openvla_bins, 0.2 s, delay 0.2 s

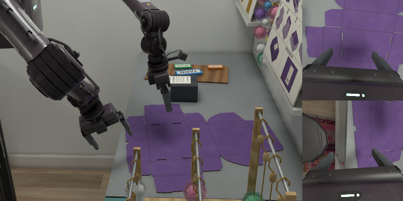R -123 120 1322, 37 67 65, 91 -40 -11, 108. L 55 -1 1444, 22 87 45, 8 44 -89, 110. Base. Camera 767, -2 -90 -44

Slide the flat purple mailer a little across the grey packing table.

123 132 132 128 130 123 116 139 157 138 128 128 128 255 128 128 128
